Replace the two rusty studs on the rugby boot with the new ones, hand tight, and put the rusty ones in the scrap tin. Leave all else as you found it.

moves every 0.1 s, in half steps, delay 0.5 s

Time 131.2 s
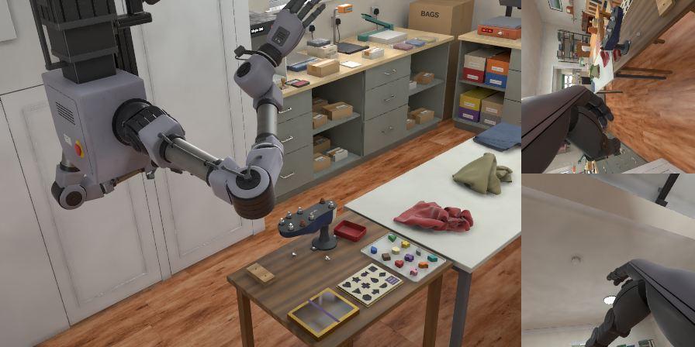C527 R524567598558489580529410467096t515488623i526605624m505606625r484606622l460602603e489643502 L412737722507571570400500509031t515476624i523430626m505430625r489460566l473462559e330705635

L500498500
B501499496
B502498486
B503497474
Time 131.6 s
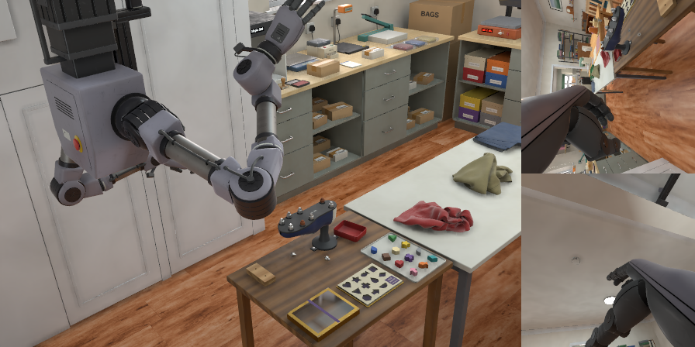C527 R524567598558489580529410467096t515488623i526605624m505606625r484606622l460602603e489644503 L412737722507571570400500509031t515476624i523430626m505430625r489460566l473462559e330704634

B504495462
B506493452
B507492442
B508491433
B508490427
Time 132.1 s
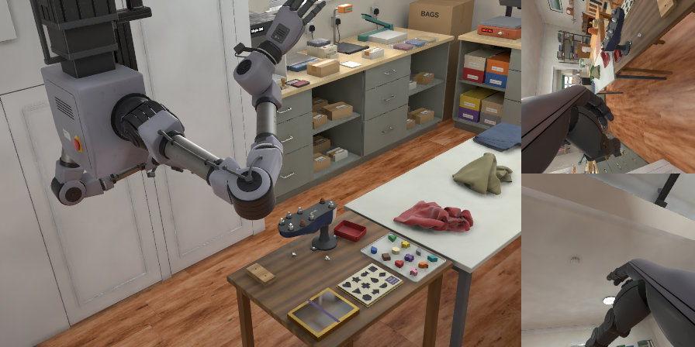C527 R525567593561489578528410465096t515488623i526605624m505606625r484606622l460602603e486643498 L418737721509571570401500513031t515476624i523430626m505430625r489460566l473462559e332704636

B509489423
B510489419
B510489419
B509489419
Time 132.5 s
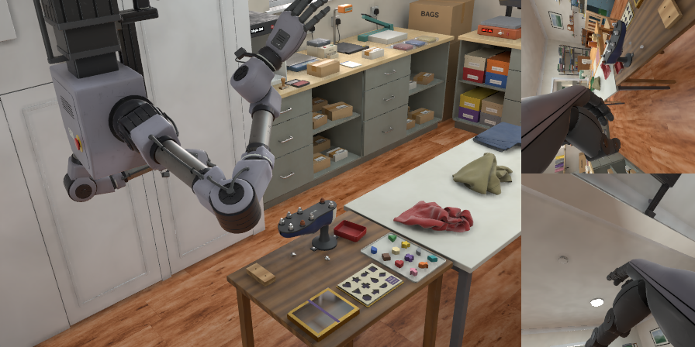C527 R527567569573489567522410461096t515488623i526605624m505606625r484606622l460602603e474643482 L442737713520571568404500529031t515476624i523430626m505430625r489460566l473462559e344704643

B509488420
B509489425
B508491432
B507492440
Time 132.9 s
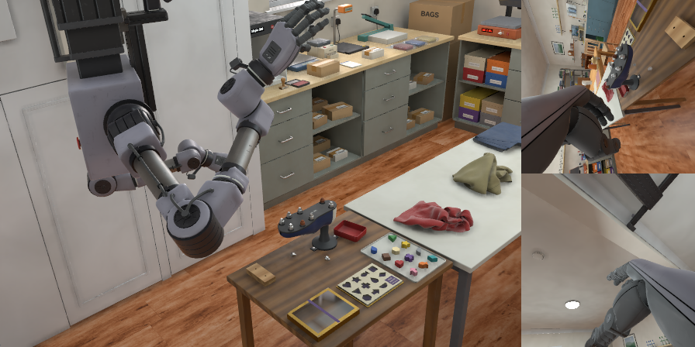C527 R524567540585489552514410458096t515488623i526605624m505606625r484606622l460602603e452643463 L469737697533571562412500547031t515476624i523430626m505430625r489460566l473462559e362704649

B506493449
B505494458
B504496468
B503497481
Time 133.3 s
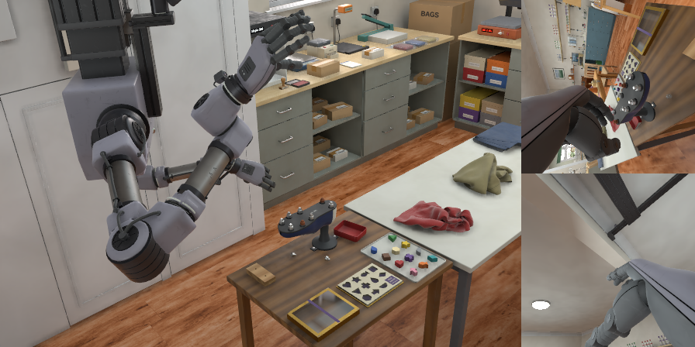C527 R513567505595489529503410456096t515488623i526605624m505606625r484606622l460602603e427643449 L499737671548571552426500567031t515476624i523430626m505430625r489460566l473462559e380704651

hold
hold
hold
hold
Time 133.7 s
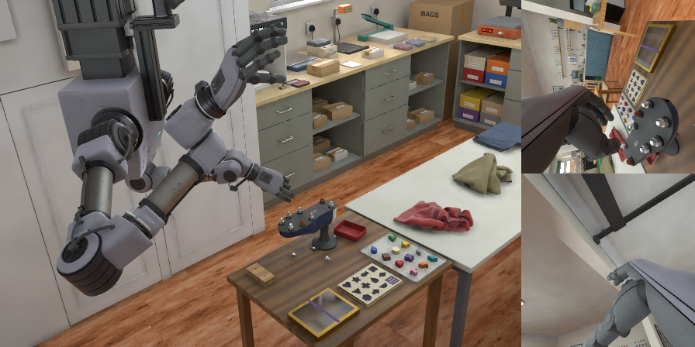C527 R504567489598489518498410456096t515488623i526605624m505606625r484606622l460602603e412643444 L510737656554571546435500576031t515476624i523430626m505430625r489460566l473462559e390704650

hold
L503504500493494503500
L507508502485486507500
L513512503474474513500
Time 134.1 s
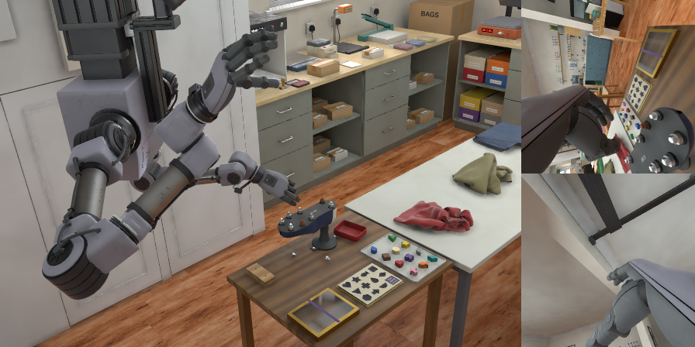C527 R503567486598489515497410456096t515488623i526605624m505606625r484606622l460602603e410643444 L512737653555571545436500577031t515476624i523430626m505430625r489460566l473462559e392704650

L517516505465462518500
L521518506458452521500
L525516508454444522500
L526510510455440521500
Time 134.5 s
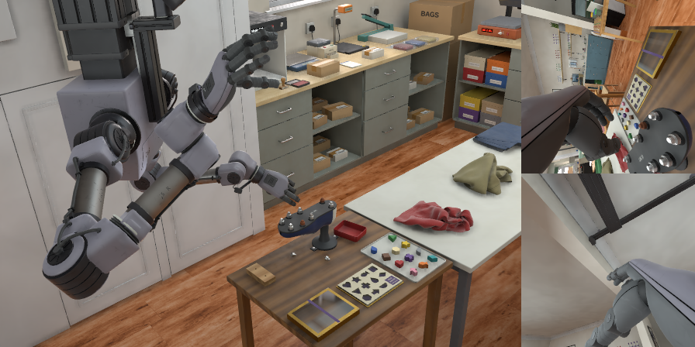C527 R503567486598489515497410456096t515488623i526605624m505606625r484606622l460602603e410643444 L512738653549576543431503573031t515476624i523430626m505430625r489460566l473462559e393704650

L526508510457438520500
L523504510461444516500
L523502510467448514500
L520498509475454510500
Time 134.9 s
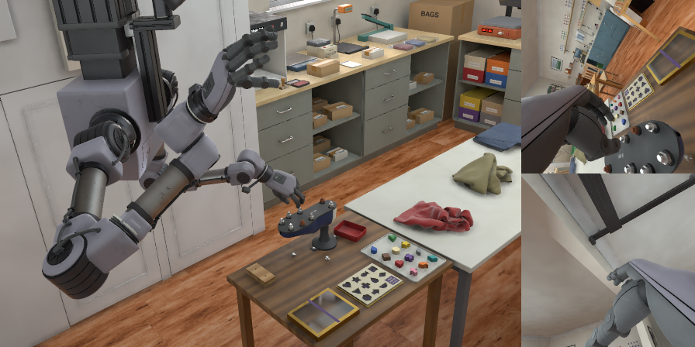C527 R503567486598489515497410456096t515488623i526605624m505606625r484606622l460602603e410643444 L516742654523593529409509541031t515476624i523430626m505430625r489460566l473462559e402706650

L516496507479462506500
L511498507485474504500
L507500505493484503500
L506498501496492501500
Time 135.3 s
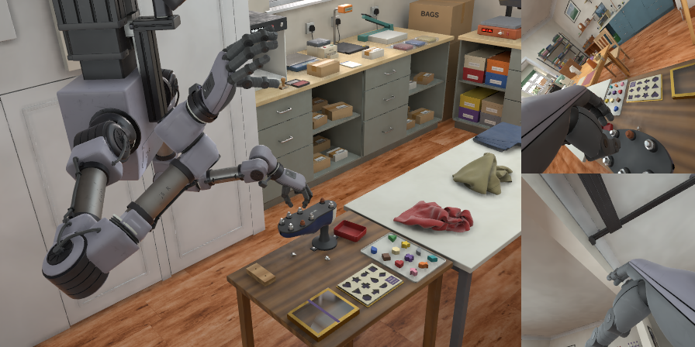C527 R503567486598489515497410456096t515488623i526605624m505606625r484606622l460602603e410643444 L520743656504600509400504501031t515476624i523430626m505430625r489460566l473462559e413707651

hold
hold
hold
hold
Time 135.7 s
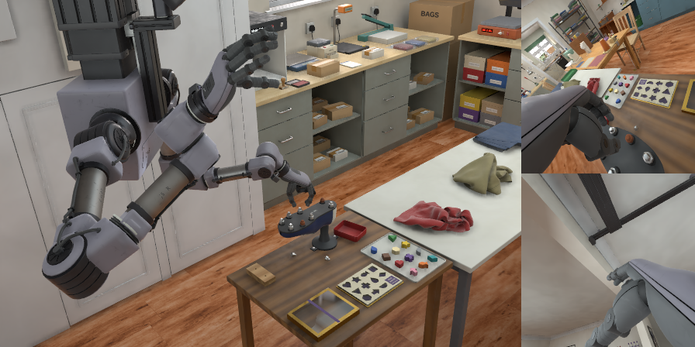C527 R503567486598489515497410456096t515488623i526605624m505606625r484606622l460602603e410643444 L522743656500600501401500485031t515476624i523430626m505430625r489460566l473462559e418707652

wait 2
L500504497501508502500
L502508496501520504500
L505510493501536507500
L507512489502552509500
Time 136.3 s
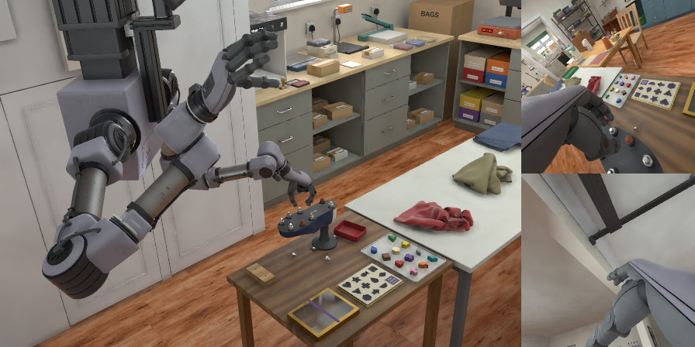C527 R503567486598489515497410456096t515488623i526605624m505606625r484606622l460602603e410643444 L522743656500600500401500483031t515476624i523430626m505430625r489460566l473462559e418707652

L507512489500564510500
L505512491498572510500
L502512499493576508500
L501510504491576505500
L498510510491574502500
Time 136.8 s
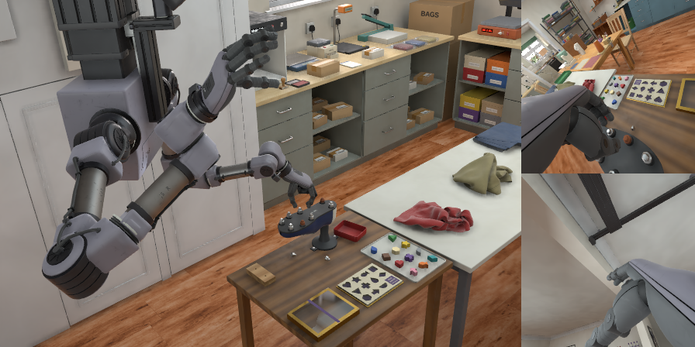C527 R503567486598489515497410456096t515488623i526605624m505606625r484606622l460602603e410643444 L523745655496600502400496507031t515476624i523430626m505430625r489460566l473462559e421706656

L494512512494570499500
L493512511495566497500
L495510507495558494500
L498506504495548494500
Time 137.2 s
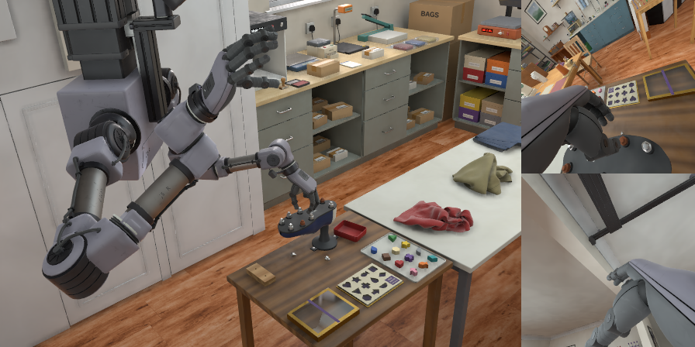C527 R503567486598489515497410456096t515488623i526605624m505606625r484606622l460602603e410643444 L523748654491600503415491551031t515476624i523430626m505430625r489460566l473462559e429702668

L500506503497540493500
L500502503497528493500
L498502501496518495500
hold
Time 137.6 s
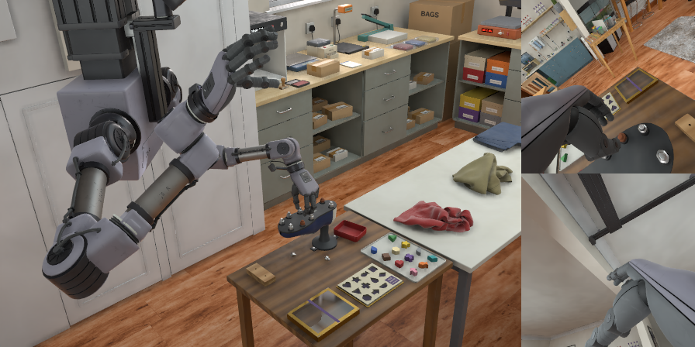C527 R503567486598489515497410456096t515488623i526605624m505606625r484606622l460602603e410643444 L522750656495600502453496588031t515476624i523430626m505430625r489460566l473462559e436698674

hold
L500500500
hold
hold
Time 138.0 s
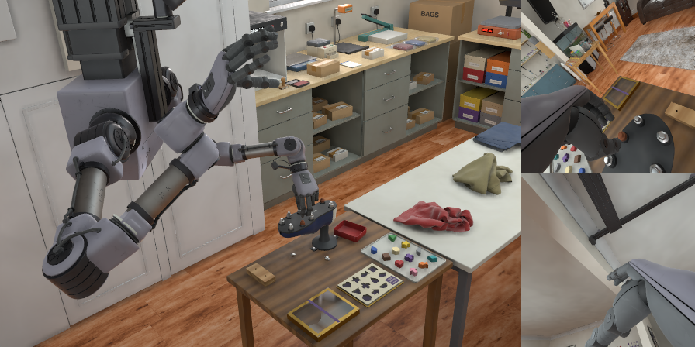C527 R503567486598489515497410456096t515488623i526605624m505606625r484606622l460602603e410643444 L522751656500600500473499596031t515476624i523430626m505430625r489460566l473462559e439697674

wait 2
L500514500496500498500t500499500i500502499m500501500
L497532500490500498500t500492499i500506499m500504499r500500499l500500499
L497544500t500499500i500502500m500501500r500500499l500500501
L497544500496502498500t500495499i500502499m500503499l500500499
L500536500t500502500i500499500m500500501r500500501l500500501
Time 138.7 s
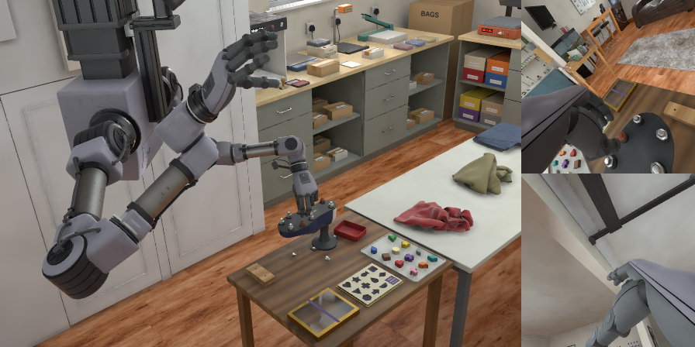C527 R503567486598489515497410456096t515488623i526605624m505606625r484606622l460602603e410643444 L522751656500600500474500597031t515476624i523430626m505430625r489460566l473462559e439697674

L498526501r500500501
L500514500t500502501
hold
hold
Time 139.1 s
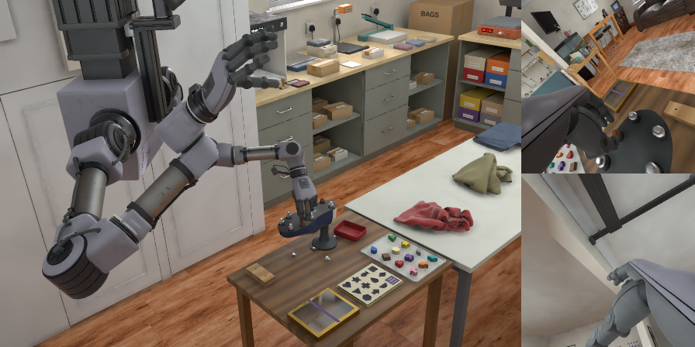C527 R503567486598489515497410456096t515488623i526605624m505606625r484606622l460602603e410643444 L522759656501600495475505597023t515472624i522434625m505433625r489460565l473462559e440697673

hold
Lt500498500i500501500m500503499
Lt500494500i500504500m500506499
hold
